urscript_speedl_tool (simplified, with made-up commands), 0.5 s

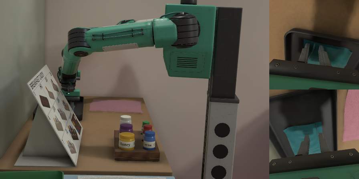R -328 467 2224, 1 100 0, 100 -1 9, 26. L -299 523 1984, 0 100 0, -99 0 -10, 26. Base. Camera 547, 1 19 98, 100 -4 0

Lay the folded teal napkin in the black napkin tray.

right: speedl(in_tool([0.000, 0.000, 0.000, 0.00, 0.00, 0.00]), a=5)
right: rq_move(196)
left: speedl(in_tool([0.000, -0.008, -0.009, 0.00, 0.00, 0.00]), a=5)
left: rq_move(255)
set_base([0.000, 0.000, 0.000])
